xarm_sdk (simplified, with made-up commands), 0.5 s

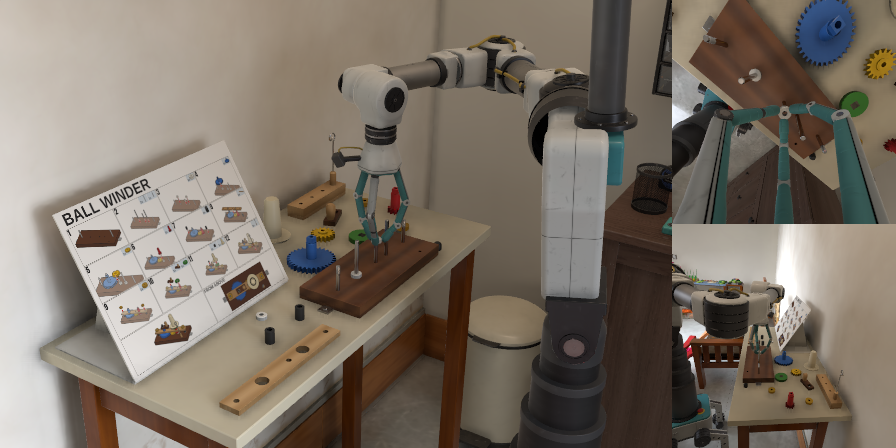R 387 -257 81, 0 0 -100, -4 -100 0, 15, tips 0 -13 199, 14 8 200, -11 6 199. Base. Camera 63 1324 869, 23 -88 -43, -97 -25 1
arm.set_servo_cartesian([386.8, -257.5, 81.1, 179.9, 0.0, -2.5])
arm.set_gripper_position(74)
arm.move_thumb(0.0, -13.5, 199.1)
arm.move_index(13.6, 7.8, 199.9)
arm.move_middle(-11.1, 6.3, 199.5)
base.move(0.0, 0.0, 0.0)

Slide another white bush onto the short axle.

arm.set_servo_cartesian([386.9, -256.3, 74.2, 179.9, 0.0, -2.5])
arm.set_gripper_position(1)
arm.move_thumb(0.0, -7.9, 197.4)
arm.move_index(3.1, 0.7, 195.8)
arm.move_middle(-3.3, 3.4, 197.2)
base.move(-0.1, 0.0, 0.0)
